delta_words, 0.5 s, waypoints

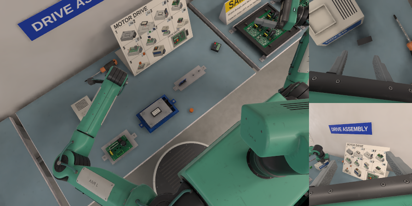R 407 647 617, -94 7 33, 32 -5 95, 110. L -228 977 403, -39 92 4, 9 0 100, 57. Base. Camera 1064, 1 94 34, 100 -1 0

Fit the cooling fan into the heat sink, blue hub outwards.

R right 0 tipaway 0 L left 41 down 16 away 13 ccw 26 tipright 3 B500500500
